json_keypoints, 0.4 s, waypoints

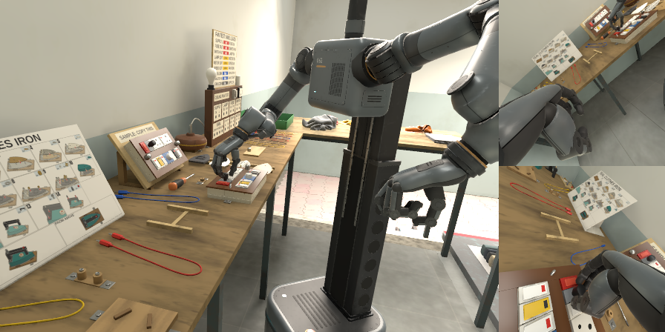R 469 -73 79, 0 -1 -100, 99 11 0, 21, tips 17 26 123, 25 64 124, 6 63 125, -13 41 58. L 348 607 202, 0 -1 -100, -77 64 -1, 11, tips 17 -27 108, 26 -66 109, 6 -44 75, -13 -40 67. Base. Camera 817 999 463, -36 -88 -30, -93 36 6
{"right": {"points": [469.1, -71.3, 199.4, 448.6, -75.2, 79.4, 489.6, -70.6, 79.4], "thumb": [16.6, 25.9, 123.3], "index": [25.0, 63.9, 124.3], "middle": [5.6, 63.4, 125.0], "ring": [-13.4, 41.4, 57.6]}, "left": {"points": [347.9, 608.2, 321.5, 336.2, 617.3, 201.5, 359.9, 597.5, 201.6], "thumb": [17.3, -27.4, 107.5], "index": [25.7, -65.5, 108.7], "middle": [5.6, -43.9, 74.7], "ring": [-13.1, -40.2, 66.6]}, "base": [0.0, 0.0, 0.000]}

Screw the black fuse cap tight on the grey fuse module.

{"right": {"points": [468.5, -72.3, 199.3, 455.7, -90.2, 79.5, 479.1, -55.7, 79.1], "thumb": [16.6, 27.9, 123.3], "index": [25.0, 65.5, 124.4], "middle": [5.6, 66.3, 125.0], "ring": [-13.3, 40.8, 66.0]}, "left": {"points": [348.1, 608.4, 321.4, 336.4, 617.7, 201.3, 360.1, 597.8, 201.4], "thumb": [17.2, -27.4, 107.5], "index": [25.6, -65.6, 108.7], "middle": [5.6, -43.9, 74.8], "ring": [-13.1, -40.2, 66.7]}}
